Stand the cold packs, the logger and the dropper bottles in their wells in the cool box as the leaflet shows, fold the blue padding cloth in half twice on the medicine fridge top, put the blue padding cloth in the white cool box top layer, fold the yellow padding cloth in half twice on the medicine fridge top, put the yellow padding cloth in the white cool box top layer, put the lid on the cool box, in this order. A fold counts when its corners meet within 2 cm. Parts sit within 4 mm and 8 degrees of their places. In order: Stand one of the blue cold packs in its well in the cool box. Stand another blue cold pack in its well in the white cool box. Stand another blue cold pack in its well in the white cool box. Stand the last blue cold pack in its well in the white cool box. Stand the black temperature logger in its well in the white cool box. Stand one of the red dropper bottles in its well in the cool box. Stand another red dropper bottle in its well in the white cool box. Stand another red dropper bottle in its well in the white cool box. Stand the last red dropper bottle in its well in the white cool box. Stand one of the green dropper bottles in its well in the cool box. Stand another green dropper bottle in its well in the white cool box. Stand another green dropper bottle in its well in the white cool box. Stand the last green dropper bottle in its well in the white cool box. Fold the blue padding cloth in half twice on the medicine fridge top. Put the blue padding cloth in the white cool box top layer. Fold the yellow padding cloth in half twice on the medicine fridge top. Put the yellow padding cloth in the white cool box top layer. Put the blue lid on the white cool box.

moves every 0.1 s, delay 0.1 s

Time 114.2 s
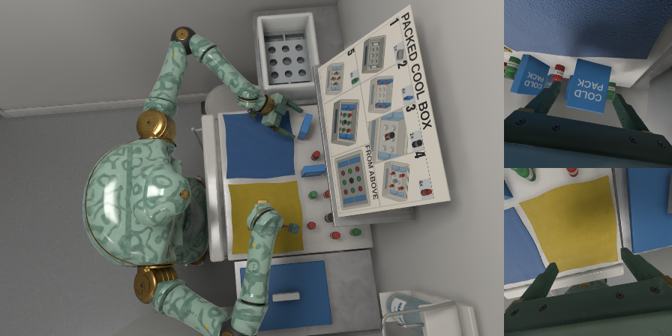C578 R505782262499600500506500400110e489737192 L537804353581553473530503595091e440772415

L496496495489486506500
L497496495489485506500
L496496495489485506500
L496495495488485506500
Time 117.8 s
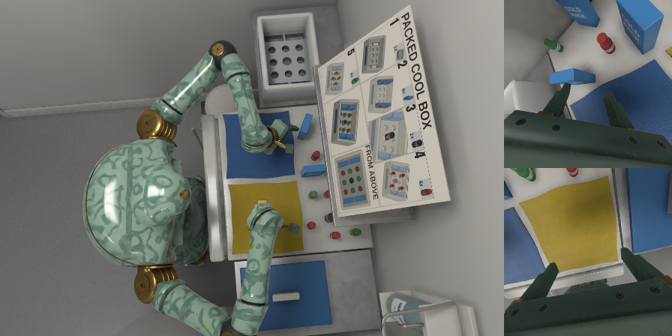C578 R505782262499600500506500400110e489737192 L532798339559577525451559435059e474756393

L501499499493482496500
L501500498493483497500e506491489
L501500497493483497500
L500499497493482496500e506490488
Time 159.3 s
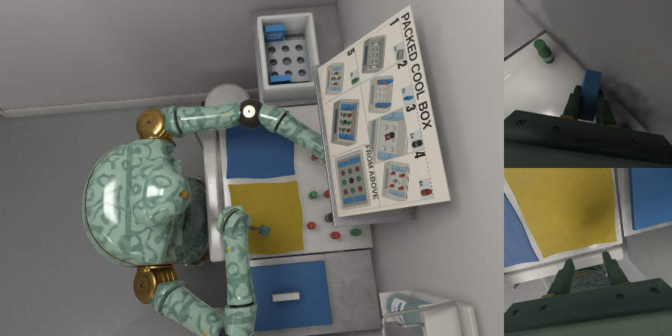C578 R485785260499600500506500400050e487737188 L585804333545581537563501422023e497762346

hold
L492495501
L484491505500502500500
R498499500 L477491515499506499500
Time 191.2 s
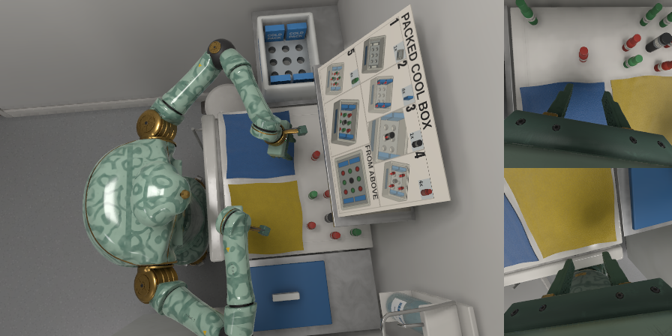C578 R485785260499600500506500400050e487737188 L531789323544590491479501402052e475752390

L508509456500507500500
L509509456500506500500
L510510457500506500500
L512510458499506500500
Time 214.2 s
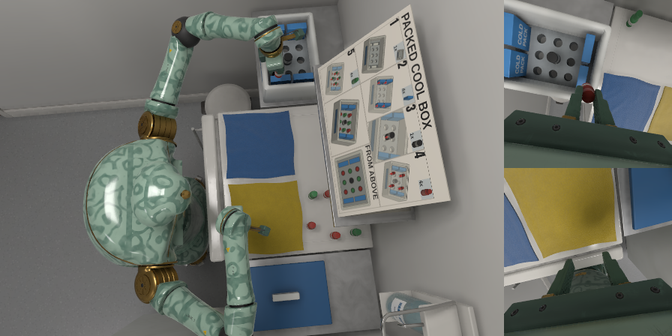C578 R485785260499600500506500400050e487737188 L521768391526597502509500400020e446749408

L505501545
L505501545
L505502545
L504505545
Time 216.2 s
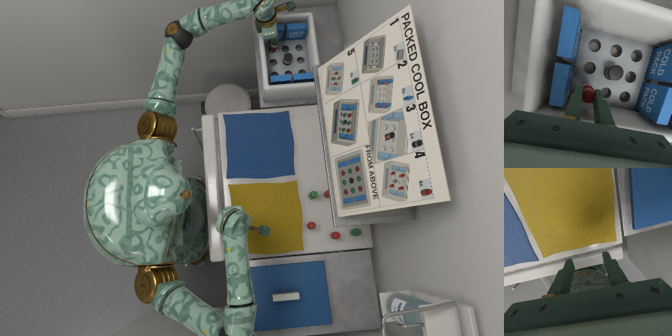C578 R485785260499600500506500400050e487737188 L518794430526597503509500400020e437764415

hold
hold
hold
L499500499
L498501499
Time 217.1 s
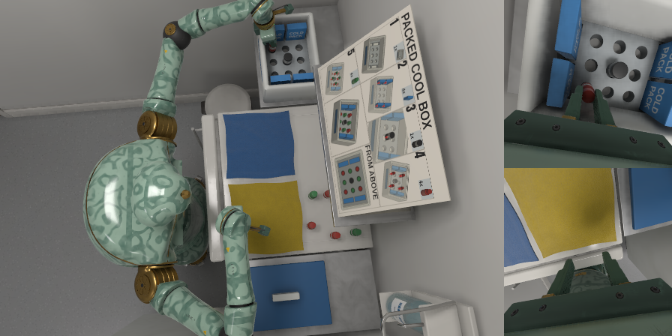C578 R485785260499600500506500400050e487737188 L517797430526596503509500400020e435765416

L499502500
L500502500
L500503500
L500503499
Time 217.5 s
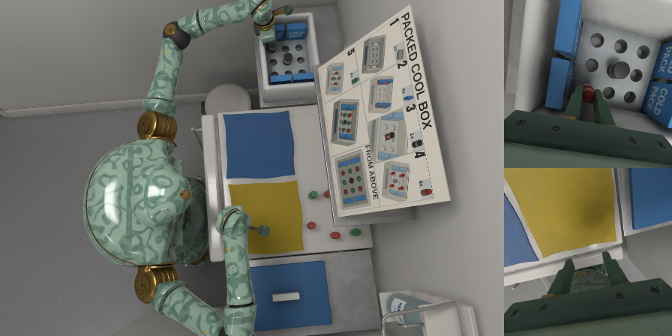C578 R485785260499600500506500400050e487737188 L517798430526597502509500400020e435766416

L499503499
L499503500
L499503500
L499503500
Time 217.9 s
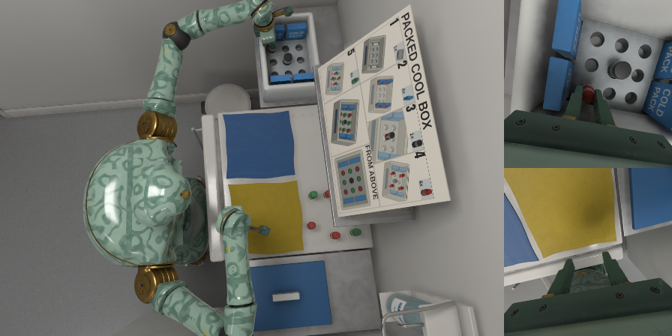C578 R485785260499600500506500400050e487737188 L517800430526596502509500400020e434766416

L499503500
L500503500
L500503500
L499502500
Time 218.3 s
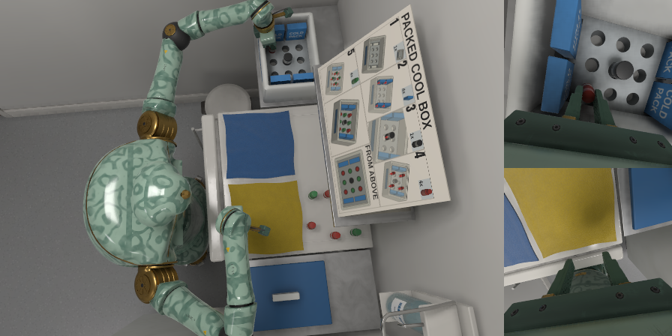C578 R485785260499600500506500400050e487737188 L517801430526596503509500400020e434767416

L499502500
L499503500
L500503500
L500503500
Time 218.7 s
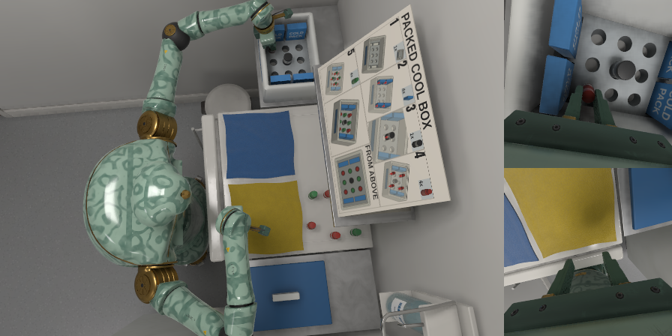C578 R485785260499600500506500400050e487737188 L517803430526596503509500400020e434767416

L499503499
L499503499
L500503500
L500502500
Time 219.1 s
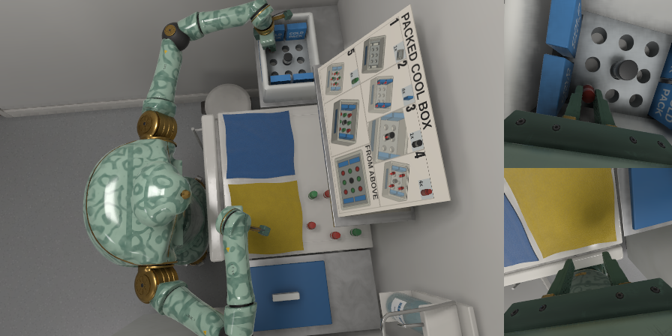C578 R485785260499600500506500400050e487737188 L517805430526596503509500400020e433768416

L499502500
L499503500
hold
L500499500
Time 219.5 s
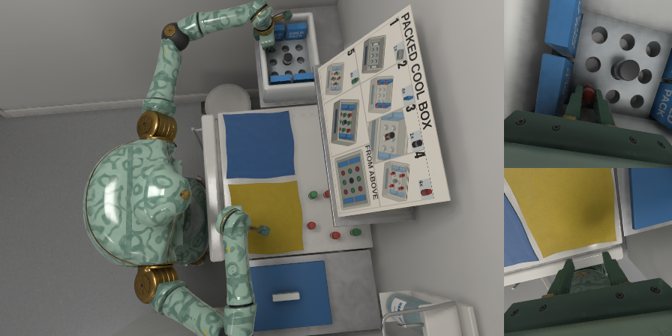C578 R485785260499600500506500400050e487737188 L517805430527596503509500400020e433768416

hold
hold
hold
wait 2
L499500500500500500510
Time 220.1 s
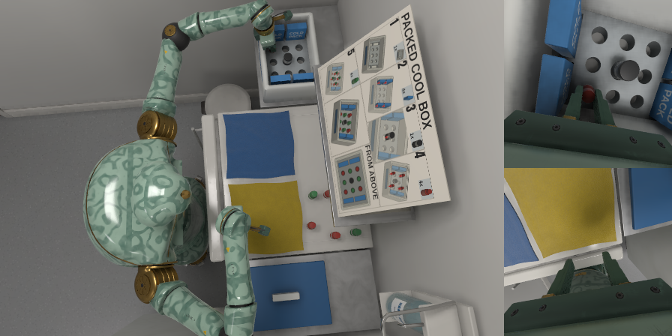C578 R485785260499600500506500400050e487737188 L517805430526596503509500400020e433768416

L499500499500500500508
hold
L500499500
hold
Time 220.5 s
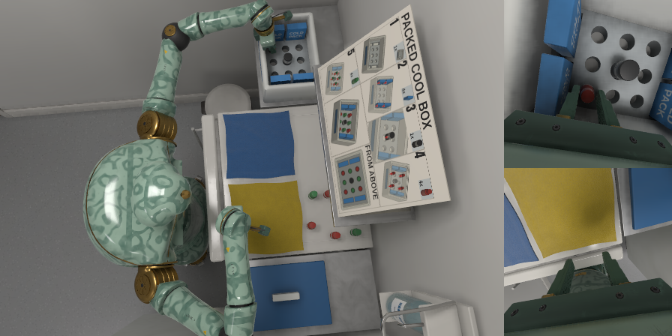C578 R485785260499600500506500400050e487737188 L517806430526597503509500400030e433768416

hold
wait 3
L499489500
L499477500
L500465498
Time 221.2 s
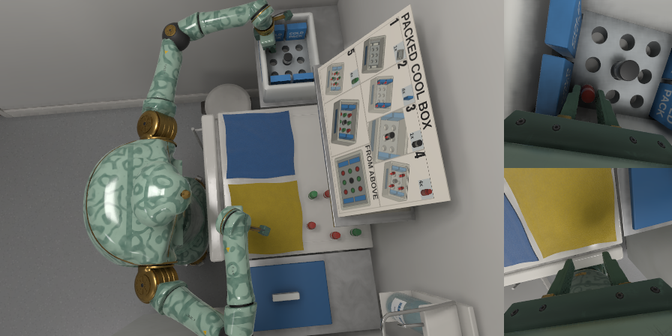C578 R485785260499600500506500400050e487737188 L517805430526597502509500400028e434768416

L501458497
L501455494
L501458489
L500470475
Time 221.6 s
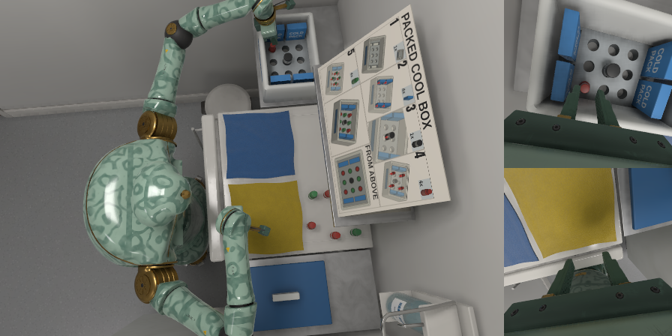C578 R485785260499600500506500400050e487737188 L517788429526596502509500400028e437762414

L499484462500501500500
L498494456500502500500
L498498455500502500503
L498499454500502501500
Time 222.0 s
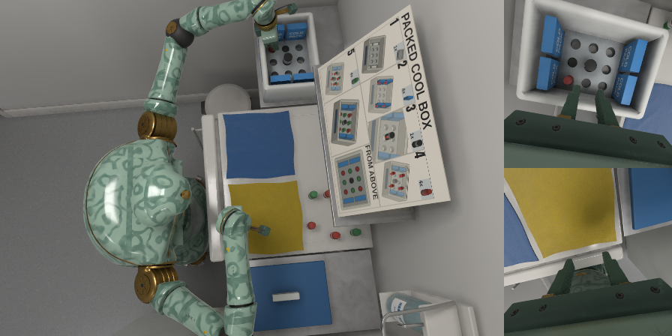C578 R485785260499600500506500400050e487737188 L518779415526596502508500400028e439759413

L498499453499502501503
L498500453e507492496
L499502454499502500504
L500504454500504500500
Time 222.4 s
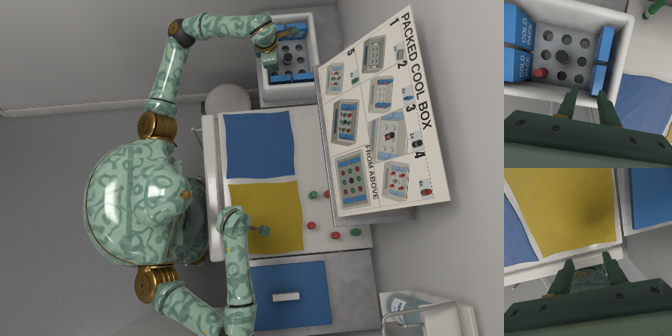C578 R485785260499600500506500400050e487737188 L518779398526597502505500400034e441757412

L501507454500505500503
L501508454499505500500
L501509454499505500503
L502509454499505500500
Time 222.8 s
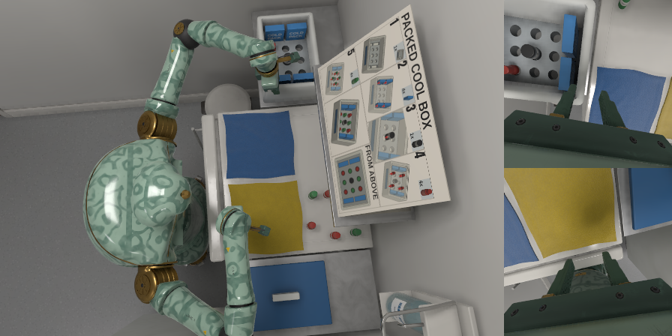C578 R485785260499600500506500400050e487737188 L518781379526597501500501400041e447755410

L502510454499505500500
L502509454499505500500
L501509454500505500500
L501509455500505500500
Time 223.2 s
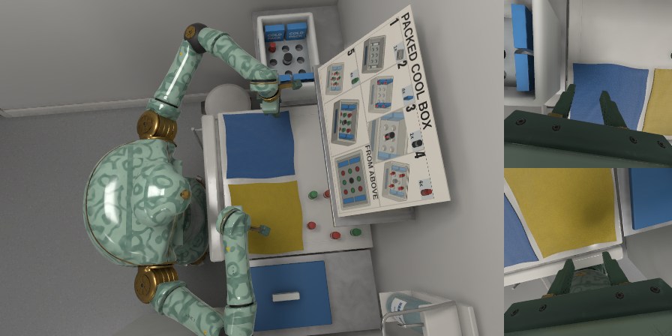C578 R485785260499600500506500400050e487737188 L520785357526597498492500400044e456754405

L502509455499506500500
L503510455499506500500
L503510454499505500500e524495477
L504510455499505500500e526495474
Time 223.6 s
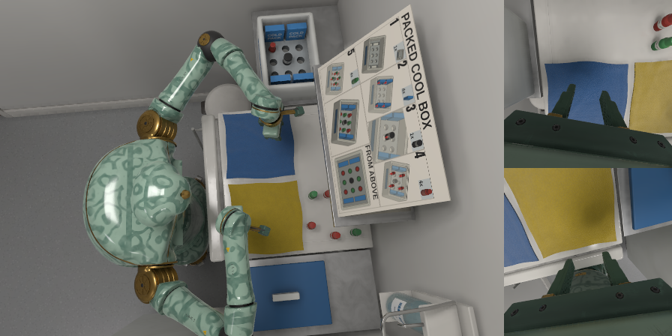C578 R485785260499600500506500400050e487737188 L521789338526597496485500401044e467752397

L505510455500505500500e525498473
L505511455500505499500e526503471
L506511455499506499500e525503468
L506510456499506500500e523503467
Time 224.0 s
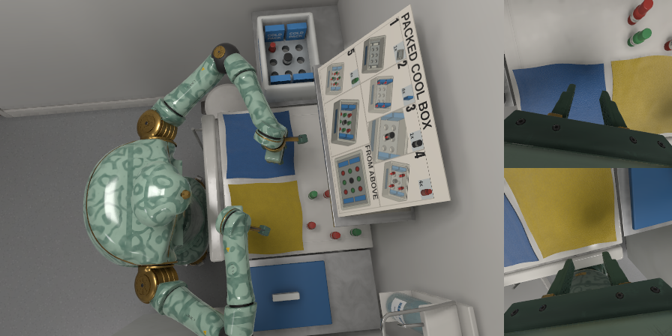C578 R485785260499600500506500400050e487737188 L524794319525597495478500402044e478751386

L506510456499505500500
L506510456499505499500
L506511455500505499500
L506510455500506499500
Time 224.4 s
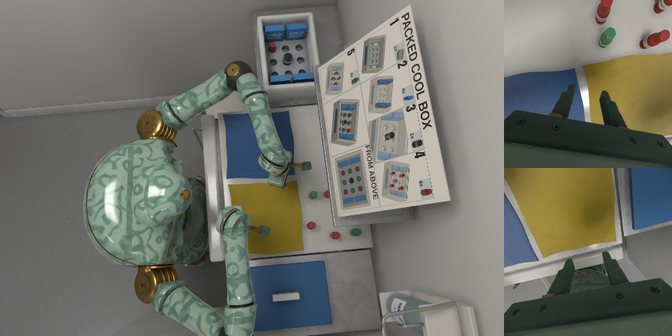C578 R485785260499600500506500400050e487737188 L527798301524597492470500405044e487753371

L507511456500505500500
L511510457499504500500
L515509459499503499500
L517508465499502499500
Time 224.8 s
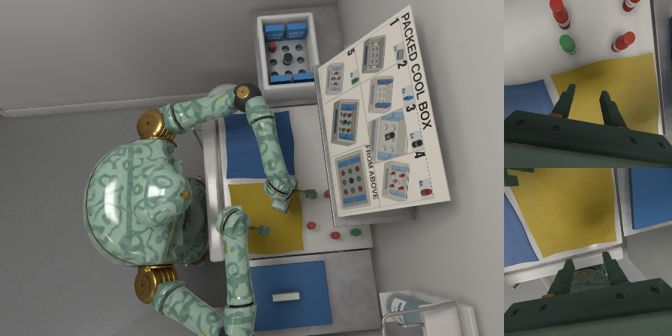C578 R485785260499600500506500400050e487737188 L531803282523597491464500407044e494755355

L518506471
L515504479
L510502486
L505501494
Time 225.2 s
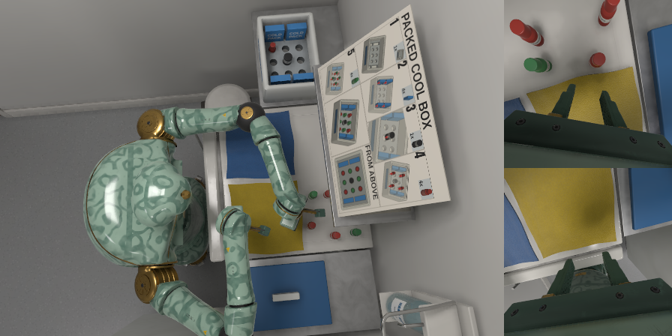C578 R485785260499600500506500400050e487737188 L537805270523597490462500408044e496757341

L502500499
hold
hold
L502500499
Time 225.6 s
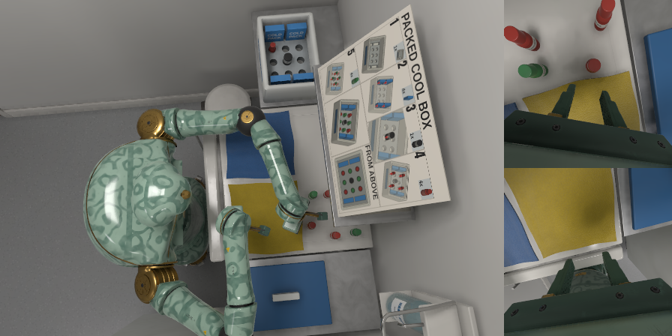C578 R485785260499600500506500400050e487737188 L539806268524597490462500408044e496757339

L505501497
L508502496
L510502496
L511502495
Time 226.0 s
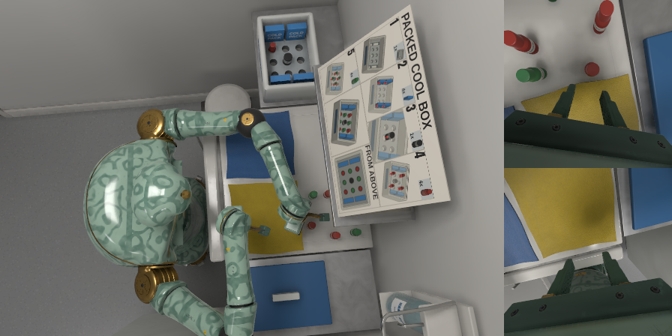C578 R485785260499600500506500400050e487737188 L541807267524597490462500408044e496758337

L511503495
L511503495
L511503495
L510502495
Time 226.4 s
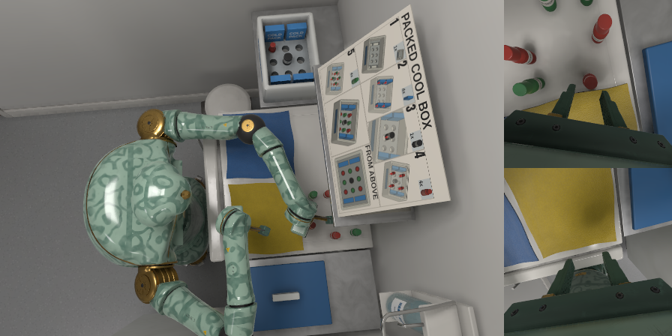C578 R485785260499600500506500400050e487737188 L546808265524597490462500408044e496759332

L508502495500501500500
L506501497
L504500498
hold
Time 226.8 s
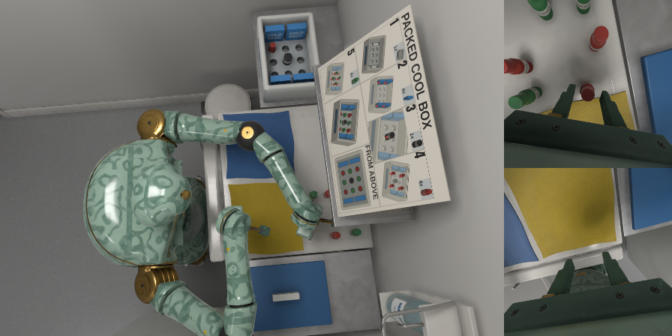C578 R485785260499600500506500400050e487737188 L550809263523597490461500408044e496761328

hold
hold
L500499500500500499460
L500499500500500499460
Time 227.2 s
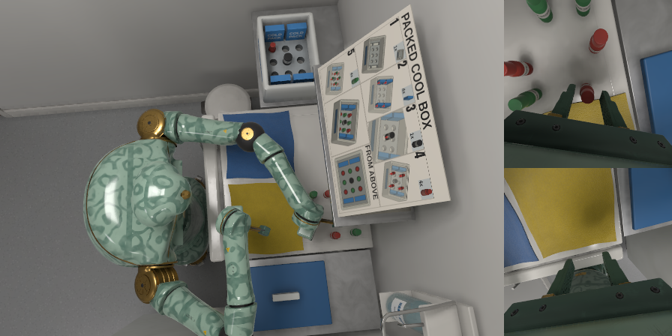C578 R485785260499600500506500400050e487737188 L551809263524597490461500408039e496761327

L499499500500500500477
hold
hold
hold
L493493503
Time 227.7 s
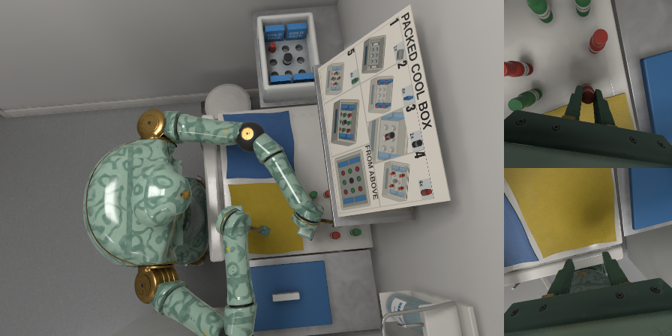C578 R485785260499600500506500400050e487737188 L551809263524597490461500408020e496761327

L485486506
L476482512
L469482518501499500500
L470481526501497501500
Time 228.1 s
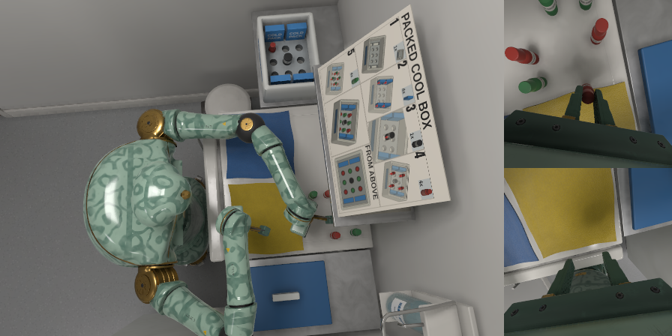C578 R485785260499600500506500400050e487737188 L544804266525596490461500408020e496757333

L476480532501495501500
L481480536500493501500
L485480538500492501500
L487479538501492501500
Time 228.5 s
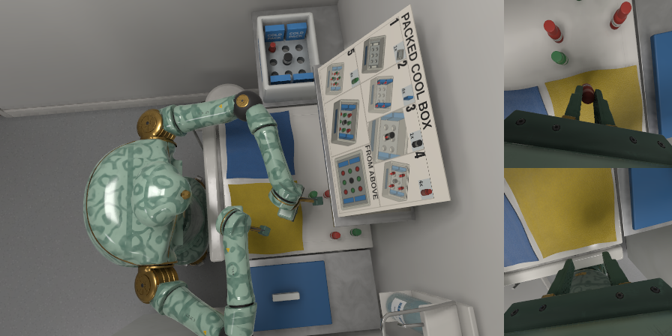C578 R485785260499600500506500400050e487737188 L535797277525596491467500406020e494751348

L488479539501492501500
L488480539501491500500
L488481540501491500500
L489482540500492501500
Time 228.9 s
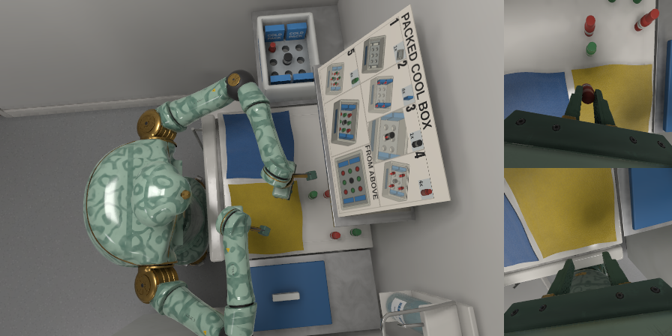C578 R485785260499600500506500400050e487737188 L529788295526596495480500402020e488745362

L491483541500493501500
L493484542501493501500
L493485542501493500500
L493485542500494500500
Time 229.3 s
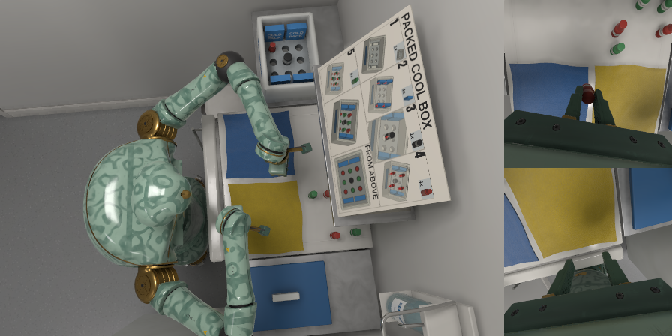C578 R485785260499600500506500400050e487737188 L525781313526596498491500400020e481742375

L493485543500494500500
L493485543500493501500
L493485542501493501500
L493486542501494500500
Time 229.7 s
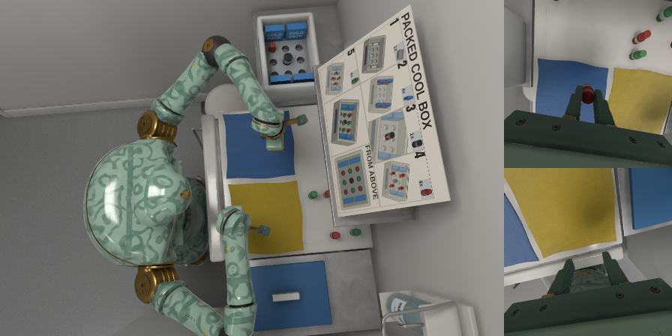C578 R485785260499600500506500400050e487737188 L522775330526596500500500400020e471741387

L494486542501494500500
L495488543500494500500
L497489544500495500500
L499492544
